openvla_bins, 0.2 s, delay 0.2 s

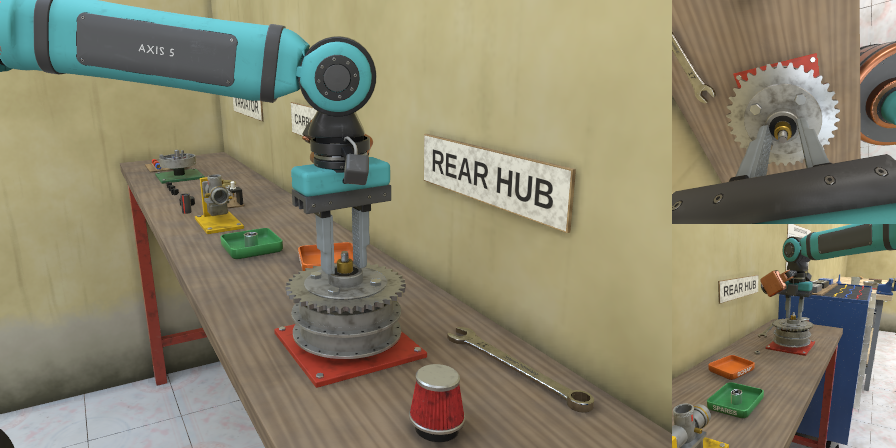R 10 44 746, 3 95 30, -91 15 -38, 33. Camera 385, -3 -95 -30

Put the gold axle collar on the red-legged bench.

127 128 128 128 128 128 0
